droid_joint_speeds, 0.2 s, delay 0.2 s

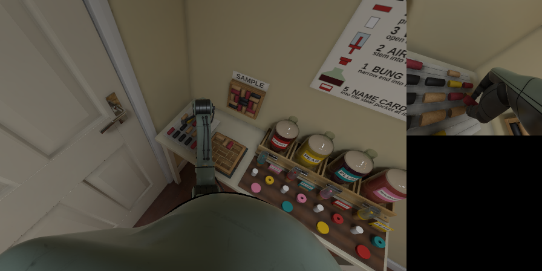R joints -23 22 92 -1 -71 -18, 684 264 73, 19 -14 -97, 79 61 7, 8, tips 20 37 149, 21 74 150, 9 54 76, -14 52 67. Torso joints 552. Base. Head 21 55. Camera 97 26 802, 54 21 -82, 36 -93 0

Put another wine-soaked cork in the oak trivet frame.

[-0.12, -0.41, 0.46, -0.84, -0.11, 1.13, 1.00, 0.000, 0.000, 0.000, 0.000, 0.000, 0.000, 0.000, 0.000, 0.000, 0.000, 0.000, 0.000, 0.000, 0.000, 0.000, 0.00, 0.00, 0.00]
